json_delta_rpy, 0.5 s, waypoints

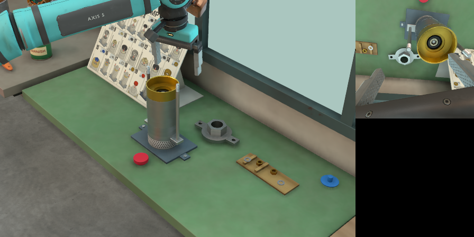R 841 -227 1083, 11 5 -99, -41 91 0, 110. Camera 85 -1229 1779, 50 66 -57, 80 -60 0

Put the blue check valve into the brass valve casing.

{"arm": {"position": {"x": 57.5, "y": -141.0, "z": -50.3}, "rotation": {"roll": 5.0, "pitch": -11.3, "yaw": -35.2}}}
